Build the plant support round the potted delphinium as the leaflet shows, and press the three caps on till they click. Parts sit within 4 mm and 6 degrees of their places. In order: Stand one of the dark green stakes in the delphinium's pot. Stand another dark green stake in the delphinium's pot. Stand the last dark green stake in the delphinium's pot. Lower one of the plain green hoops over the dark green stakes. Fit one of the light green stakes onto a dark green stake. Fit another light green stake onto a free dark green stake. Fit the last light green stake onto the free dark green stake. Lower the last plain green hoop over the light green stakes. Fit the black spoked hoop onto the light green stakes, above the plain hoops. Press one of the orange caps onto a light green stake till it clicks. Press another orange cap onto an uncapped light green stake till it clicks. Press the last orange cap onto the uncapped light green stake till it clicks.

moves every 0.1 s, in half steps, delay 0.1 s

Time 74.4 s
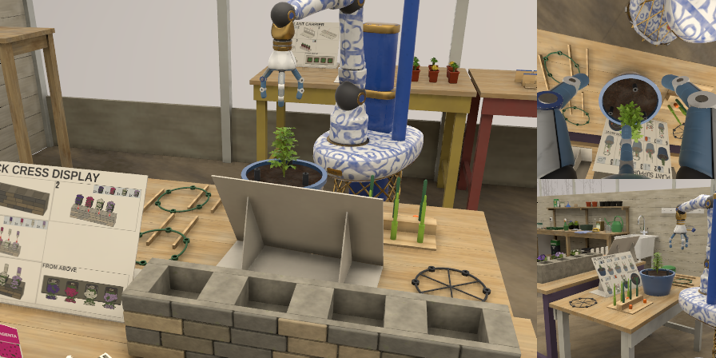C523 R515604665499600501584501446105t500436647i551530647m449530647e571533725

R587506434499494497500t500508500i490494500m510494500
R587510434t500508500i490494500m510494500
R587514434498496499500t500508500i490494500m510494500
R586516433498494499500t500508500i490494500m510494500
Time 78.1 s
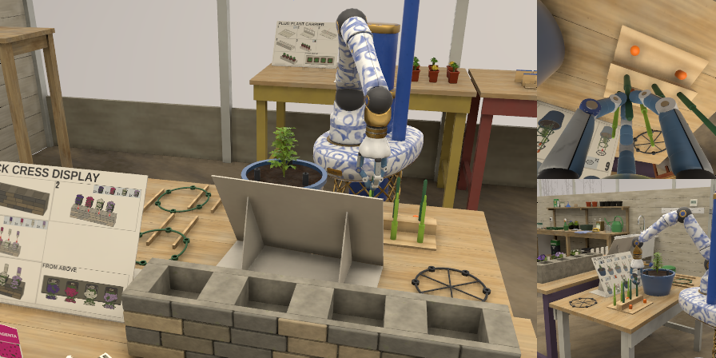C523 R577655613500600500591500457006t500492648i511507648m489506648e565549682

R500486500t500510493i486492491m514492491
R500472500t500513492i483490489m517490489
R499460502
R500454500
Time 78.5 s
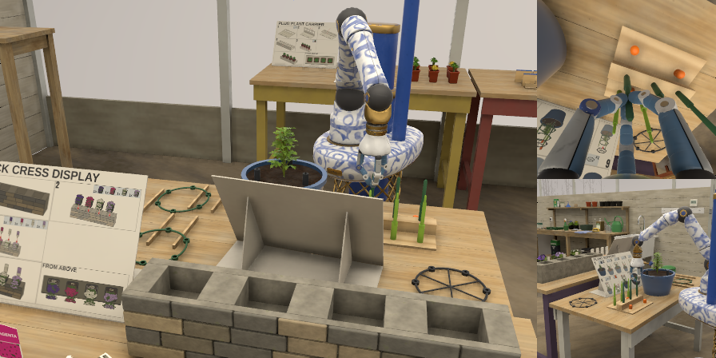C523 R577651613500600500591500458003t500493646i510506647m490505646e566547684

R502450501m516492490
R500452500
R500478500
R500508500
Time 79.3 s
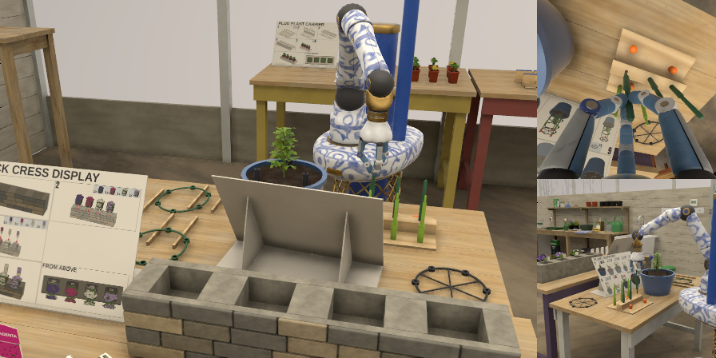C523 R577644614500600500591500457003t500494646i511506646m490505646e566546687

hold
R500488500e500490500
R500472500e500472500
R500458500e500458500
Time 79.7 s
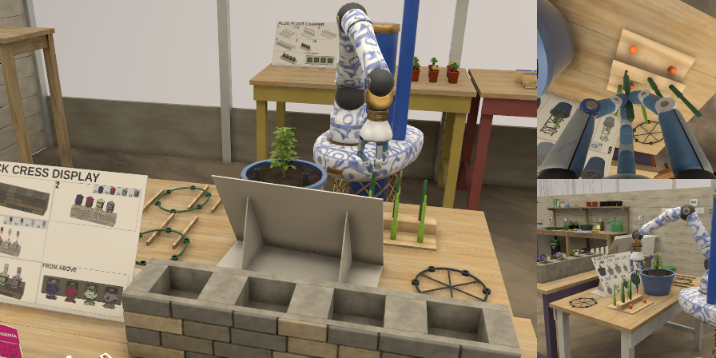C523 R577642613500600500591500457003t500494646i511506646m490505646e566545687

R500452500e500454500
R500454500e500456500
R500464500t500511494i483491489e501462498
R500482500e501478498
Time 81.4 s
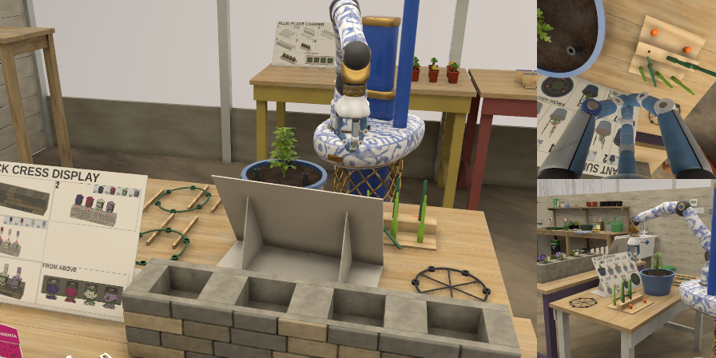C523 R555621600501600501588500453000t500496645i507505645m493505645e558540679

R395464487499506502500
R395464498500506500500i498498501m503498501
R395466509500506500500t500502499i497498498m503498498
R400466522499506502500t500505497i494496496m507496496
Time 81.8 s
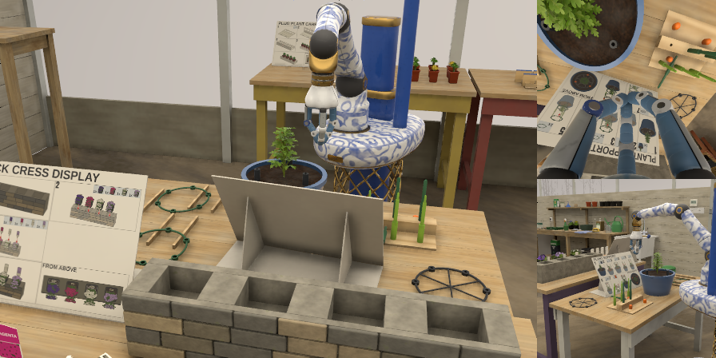C523 R530613597501600500586499449000t500494647i508505648m492505648e548546677

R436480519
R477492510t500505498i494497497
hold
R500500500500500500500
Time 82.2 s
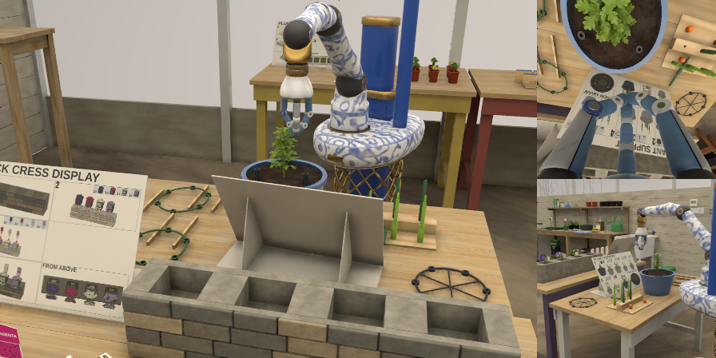C523 R519609600500600500585500447000t500495647i508505647m493505647e545546678

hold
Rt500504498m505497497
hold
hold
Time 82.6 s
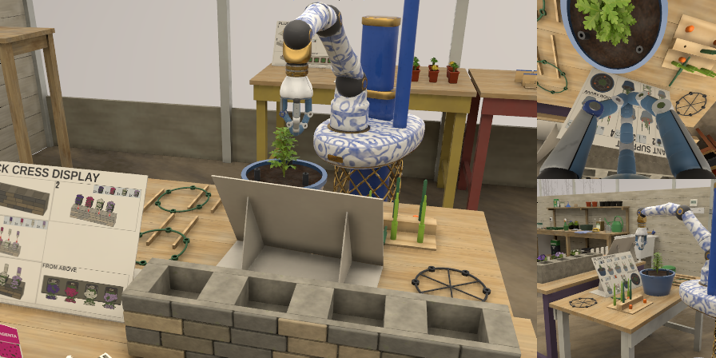C523 R519610600500600500585500447000t500495647i508505647m493505647e545546678

Ri495497497
Rt500503498m505497497
R502496501500504500500t500496499i501501499m499501499
R503496499500510500500t500487500i509505500m490506500
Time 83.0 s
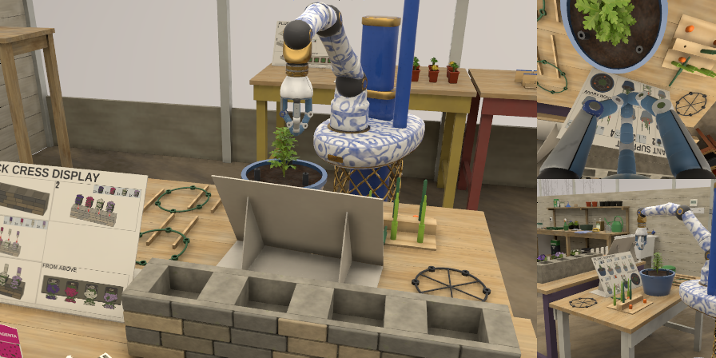C523 R519610600500600500585500447000t500495647i508505647m493505647e545546678

R503496499500516500500t500486499i514508500m486508500
R505500498500522500500t500484500
R510502497497530501500
R512504496497534501500
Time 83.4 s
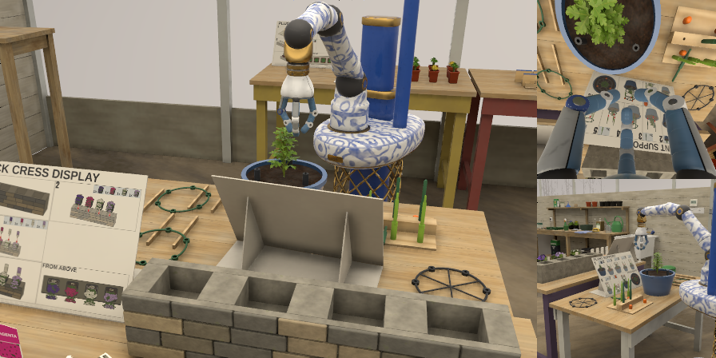C523 R520609600500600499575500434031t500477646i520512647m480512647e547545678

R513508495499536502500t500499500i501500500m499500500
R516512493500536500500i500499500m500499500
R520514493500538500500
R520516493499538502500
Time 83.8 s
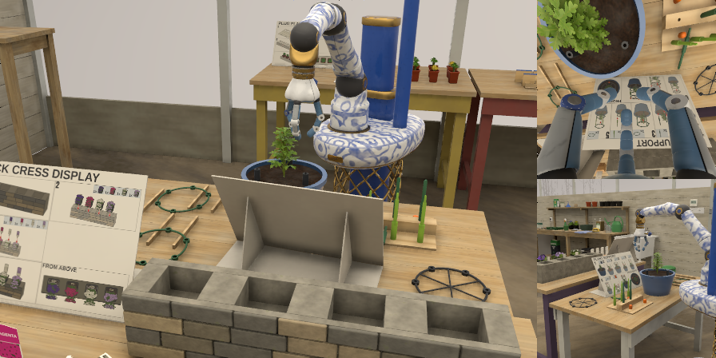C523 R523611599499600499558500418033t500476646i521512647m479512647e549545677

R523518492499538502500
R525520491499536502500
R525520491499536502500
R526522489499538502500
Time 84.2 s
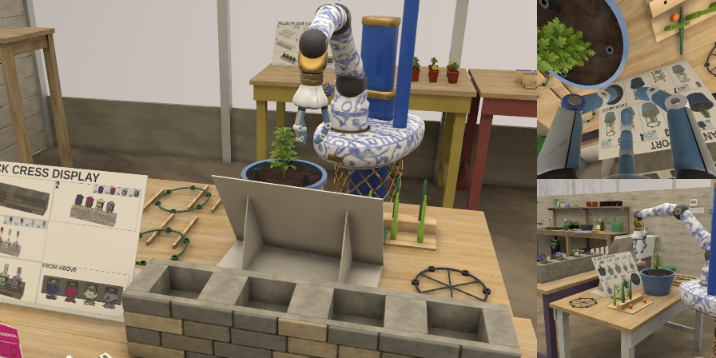C523 R528616597497600499530500405032t500476646i521512647m479512647e553545675

R528524490499538502500
R531524489499536502500
R531526489497536501500
R531528489500538500500
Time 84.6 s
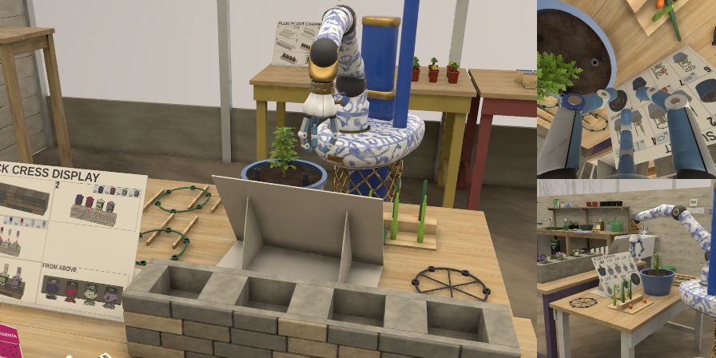C523 R534621594495600500503500400032t500476646i521512647m479512647e557546673

R531526487500538500500
R531528487499536502500
R533530488499536502500
R535530488500536500500
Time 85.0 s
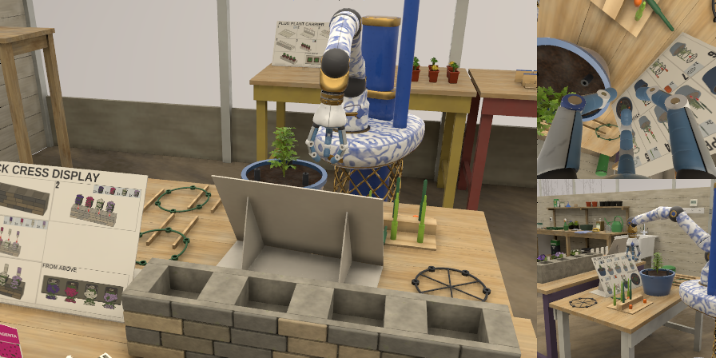C523 R541627591494600501476500403032t500476646i521512647m479512647e561548669

R534530486500538500500
R534530486501538503500
R533530488501538503500
R531528489500532500500
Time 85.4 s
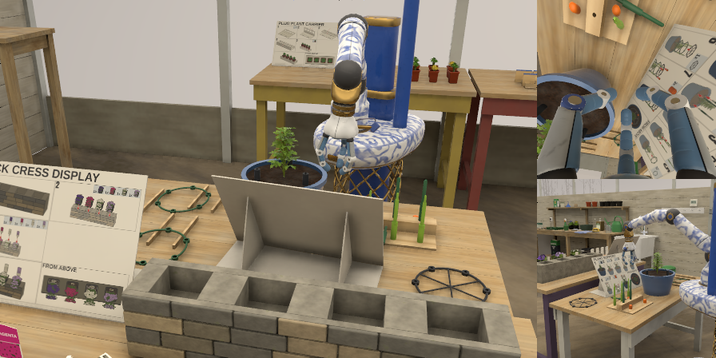C523 R548634589494600504450500414032t500476646i521512647m479512647e565552665

R518516494500518500500
hold
hold
hold
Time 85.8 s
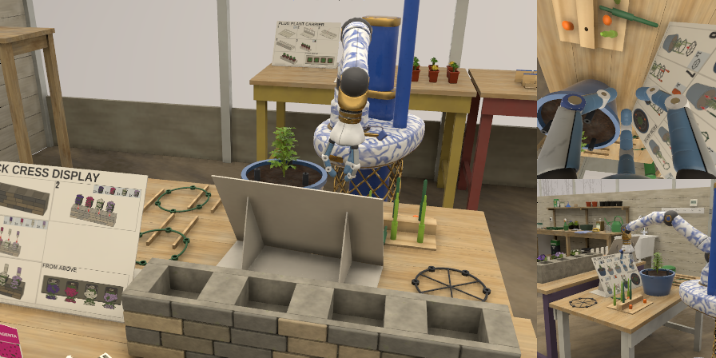C523 R551636588494600504443500418032t500476646i521512647m479512647e566554664

R513512495500516500500
R529526488500530500500
R534534486499536502500
R534532486501538503500
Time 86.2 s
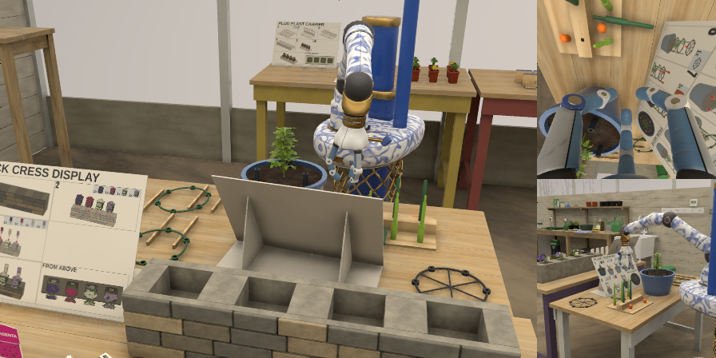C523 R554640586494600505432500427032t500476646i521512647m479512647e568556662

R533532488502538501500
R533534488500538500500
R531532487500536500500
R531532487500536500500
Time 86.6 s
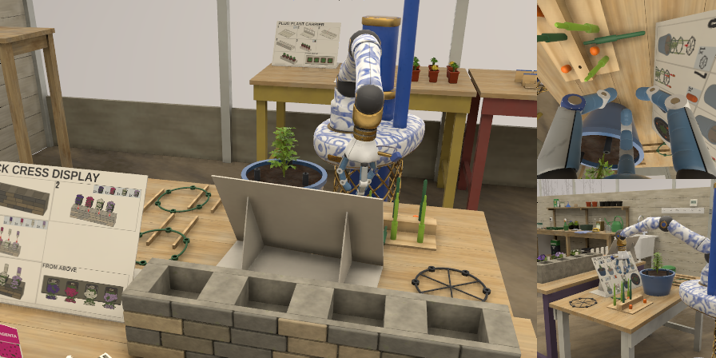C523 R561647584495600508414500448032t500476646i521512647m479512647e572562658

R531532487502538501500
R528532490502538501500
R528532490500536500500
R526532489500536500500
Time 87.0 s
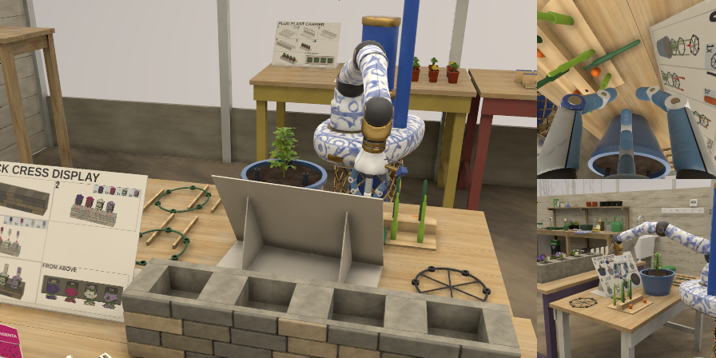C523 R568653581497599510404500474032t500476646i521512647m479512647e576569654

R526532489500538500500
R523534490503538499500
R523532492503536499500
R518532492500536500500
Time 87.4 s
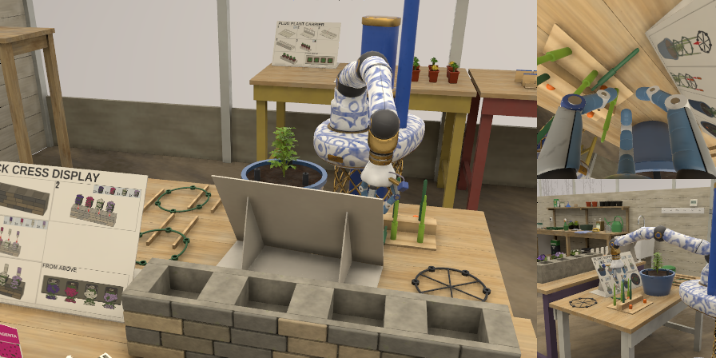C523 R574661579500599512400500504032t500476646i521512647m479512647e578578650

R518534492500536500500
R516536493500536500500
R511544494501528498500
R508548497500518500500
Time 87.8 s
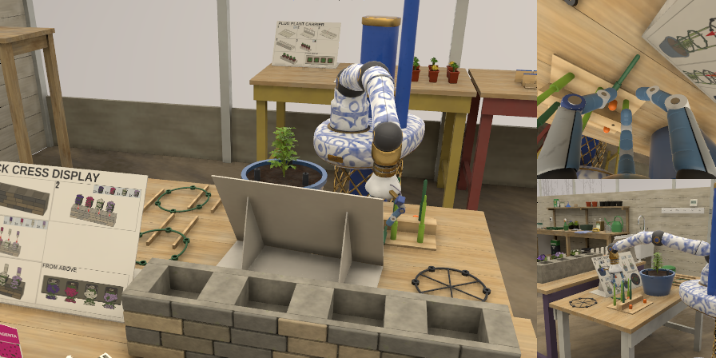C523 R577668577503599512404500526032t500476646i521512647m479512647e579583649

R504546500500508500500
R503538499
R498520499
R498508499
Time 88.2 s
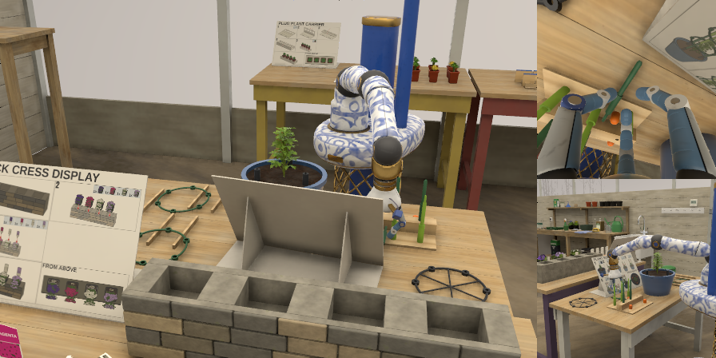C523 R578677577504599512405500532032t500476646i521512647m479512647e579589647

R500498500
hold
hold
hold
R498510499
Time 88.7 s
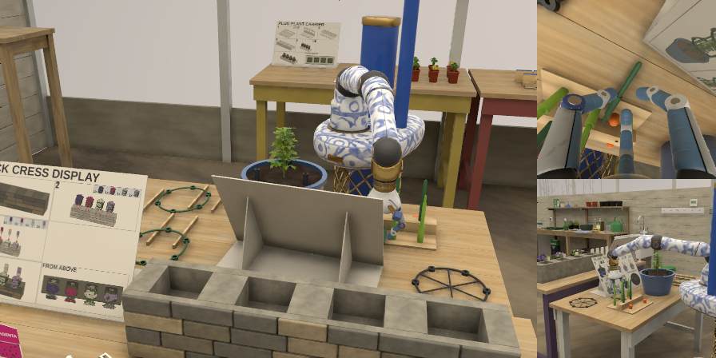C523 R578677577504599512405500532032t500476646i521512647m479512647e579590647

R499520497498500499500
R499526497
R499526497497500501500
R498528499
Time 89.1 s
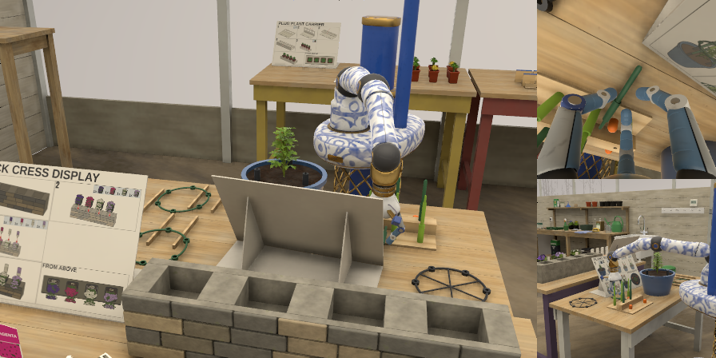C523 R577681577504599511405500532032t500476646i521512647m479512647e579592647

R498530499
R500528500
R500522500
R500510500
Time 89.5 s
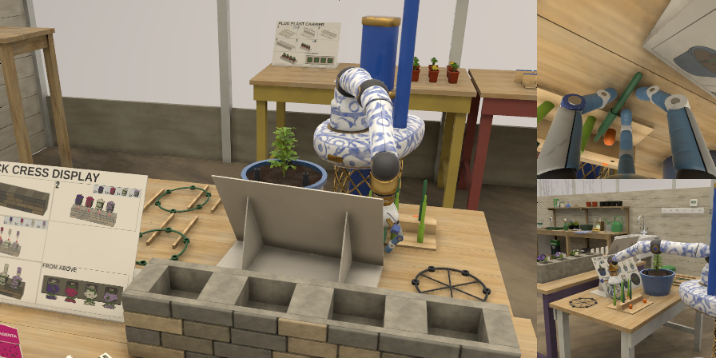C523 R577688576503599510405500532032t500476646i521512646m479512647e579597646

hold
hold
R502508501i501501501
R502512501
hold
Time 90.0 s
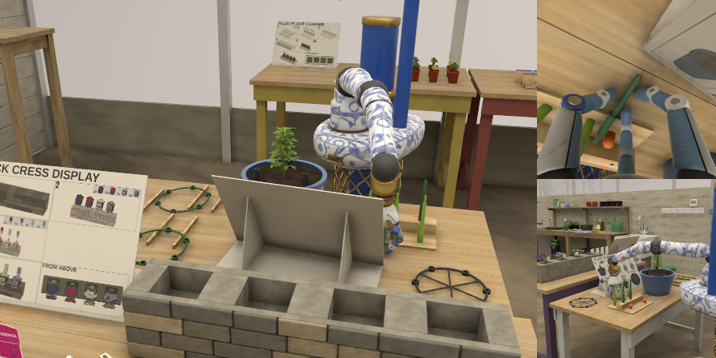C523 R577688576503599510405500532031t500476646i519512646m479512647e579597646

R500510504
Ri503501502
Ri504501503
Rt500502500i501500502m503498499
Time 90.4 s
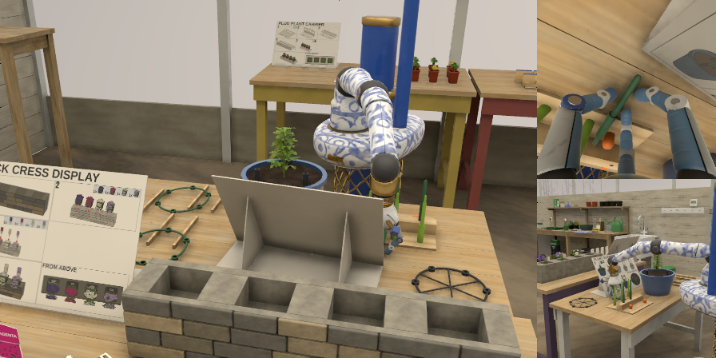C523 R577688576503600509405500532031t500476646i519511645m479512647e579597646

Rt500504501i499499502m505497500
Rt500504500i498499501
Rt500505500m504498500
Rt500506500i498498501m505497500
Ri498499501m505497500
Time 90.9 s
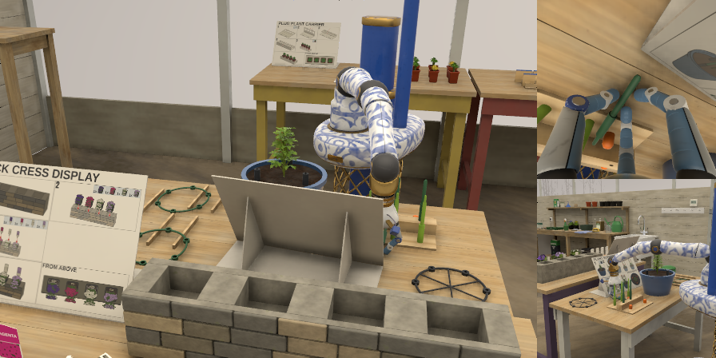C523 R577688576503600509405500532022t500481647i518510645m484509647e579597646

Rt500505500i498499501m505498500
Rt500505500i498498501
Rt500500499i498498501m500500499
Ri498498501
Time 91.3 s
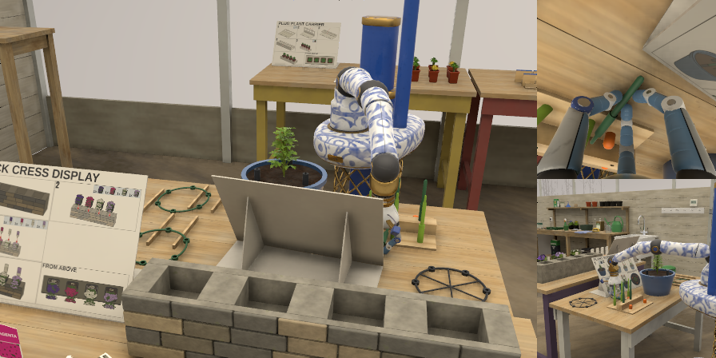C523 R577688576503600509405500532016t500485647i515510646m488508647e579597646

Rt500499499i497498500
Ri497498501
hold
Ri498499501
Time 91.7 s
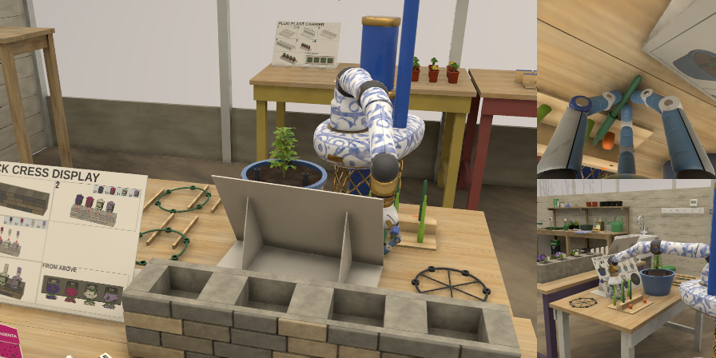C523 R577688576503600509405500532014t500483646i512507646m487508646e579597646

Ri500501500m501499499
Rt500505498i496498498m505497497
Ri495497498m507496497
Rm505496498
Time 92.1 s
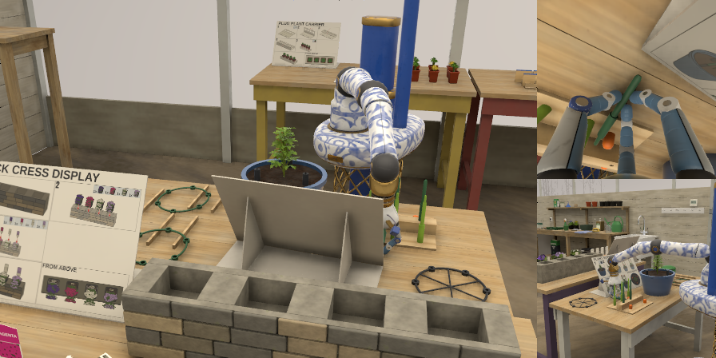C523 R577688576503599510405500532013t500484646i511507645m488507646e579597646

Ri498496499
Rm501497499
Ri498497498m502497498
hold
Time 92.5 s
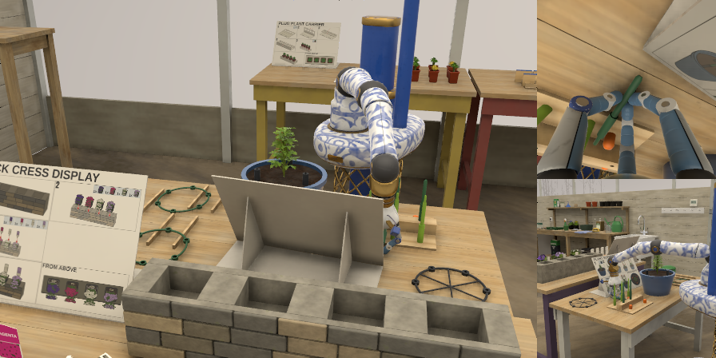C523 R577688576504599510405500532008t500485645i509506645m491507645e579597646

R500498504
R498490504
R499482502
R500480500
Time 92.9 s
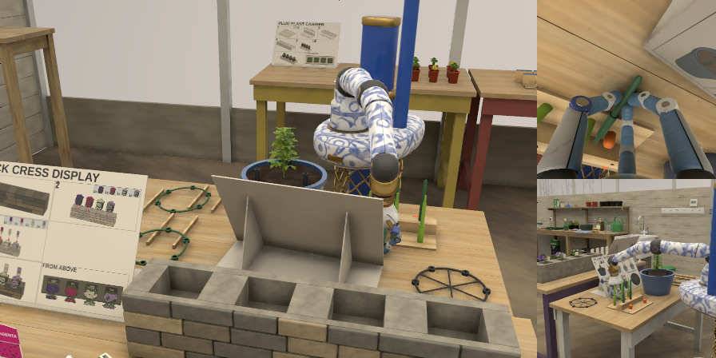C523 R577688576503599510405500532008t500484646i508506644m492506644e579596646

R500480500
R500480500
R499478502
R499478502
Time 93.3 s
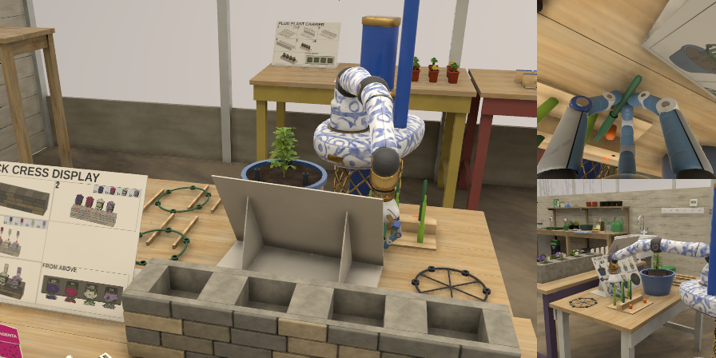C523 R577683576503599510405500532008t500484646i508506644m492506644e579592647

R500484500
hold
hold
hold
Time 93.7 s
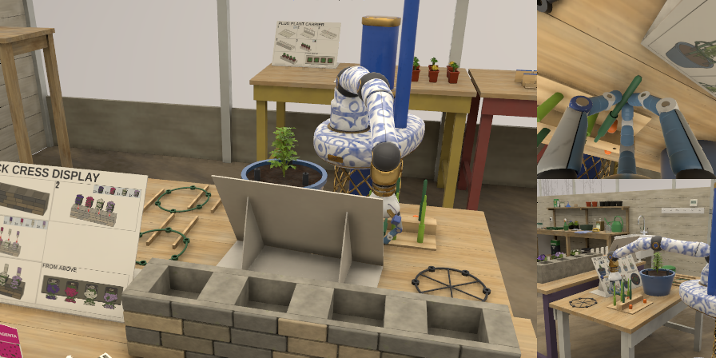C523 R577681576503599510405500532008t500484646i508506644m492506644e579591647

R500482500
R500462500
R499438502
R498422504498500499500
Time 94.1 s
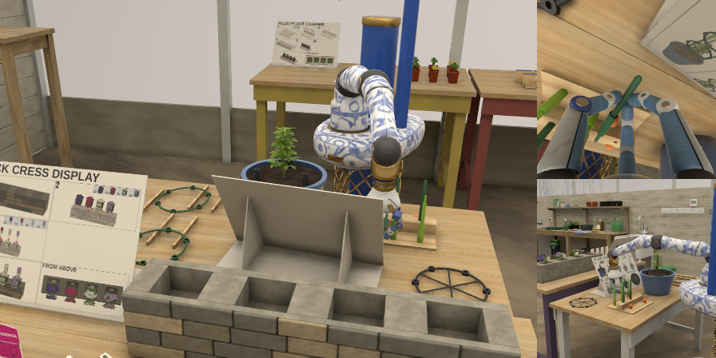C523 R577673576503599510405500532008t500484646i508506644m492506644e579587648

R498402506493498501500
R496390509488496504500
R492384514482494506500
R487386521480492507500
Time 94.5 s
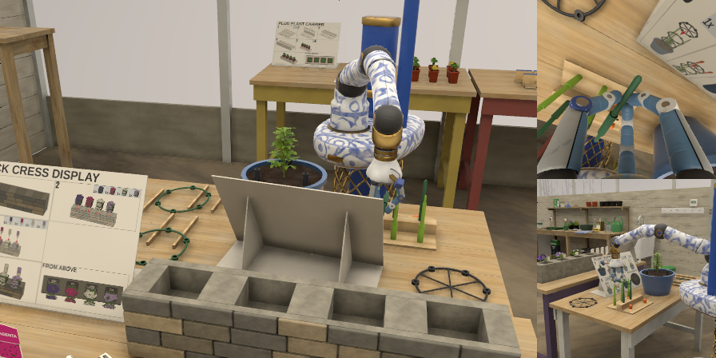C523 R576655577502600503405501530008t500484646i508506644m492506644e580572652

R480390528475492507500
R474394537471492508500
R463400548468490509500
R458410556467488508500
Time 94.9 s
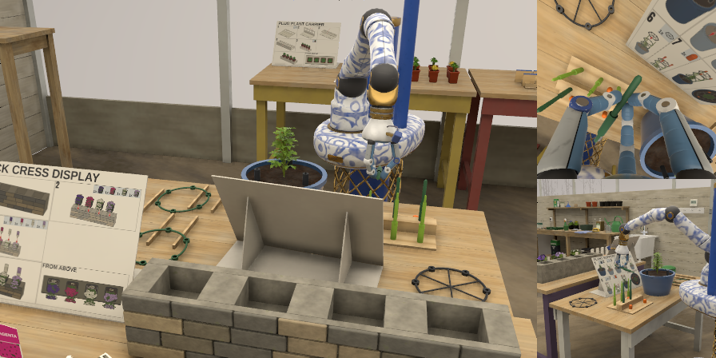C523 R570629584496598480403501523008t500484646i508506644m492506644e581542674

R453422561465488507500
R449432566465490507500
R445440571465490505500
R442446573465488505500
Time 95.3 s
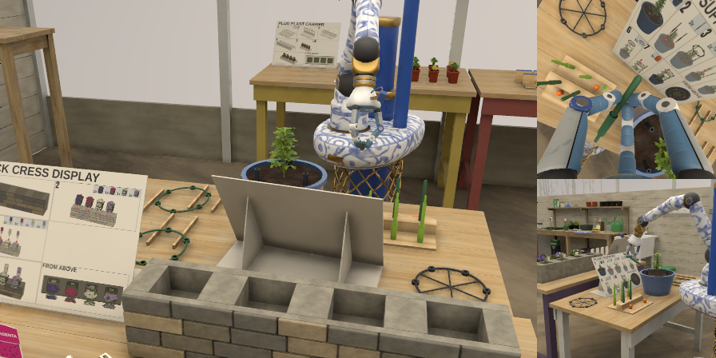C523 R562615595494590457401501515008t500484646i508506644m492506644e578529694

R439452575464488505500
R441458575464488503500
R439464575467490502500
R441468571467490502500
